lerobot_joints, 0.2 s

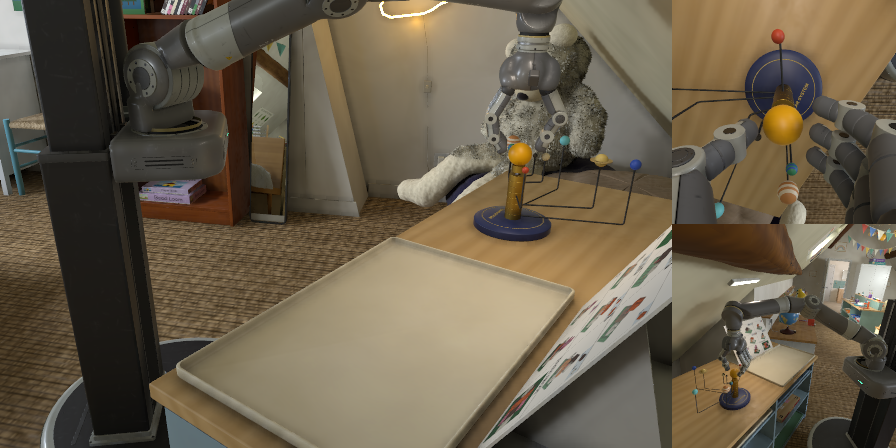R joints 33 61 60 58 -80 100 -173, 761 -88 910, 0 0 -100, -92 39 0, 53, tips 0 -39 176, 30 37 178, 0 37 179, -30 37 178. Torso joints 656. Base. Camera 237 -1188 1207, 12 92 -38, 99 -13 0
{"j1.pos": 32.7, "j2.pos": 61.3, "j3.pos": 59.5, "j4.pos": 58.1, "j5.pos": -80.3, "j6.pos": 99.6, "j7.pos": -172.6, "grip.pos": 35, "thumb_x.pos": 0.0, "thumb_y.pos": -39.2, "thumb_z.pos": 176.2, "index_x.pos": 30.3, "index_y.pos": 36.7, "index_z.pos": 178.1, "middle_x.pos": 0.0, "middle_y.pos": 37.0, "middle_z.pos": 178.5, "ring_x.pos": -30.3, "ring_y.pos": 36.9, "ring_z.pos": 178.3, "t1.pos": 656.3, "forward.pos": 0.0, "left.pos": 0.0, "turn_left.pos": 0.0}

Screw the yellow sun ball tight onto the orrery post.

{"j1.pos": 32.6, "j2.pos": 61.3, "j3.pos": 59.4, "j4.pos": 58.1, "j5.pos": -80.2, "j6.pos": 99.5, "j7.pos": -172.5, "grip.pos": 32, "thumb_x.pos": 0.0, "thumb_y.pos": -36.2, "thumb_z.pos": 176.2, "index_x.pos": 30.3, "index_y.pos": 33.7, "index_z.pos": 178.1, "middle_x.pos": 0.0, "middle_y.pos": 34.0, "middle_z.pos": 178.5, "ring_x.pos": -30.3, "ring_y.pos": 33.9, "ring_z.pos": 178.3, "t1.pos": 656.3, "forward.pos": 0.1, "left.pos": 0.0, "turn_left.pos": 0.0}
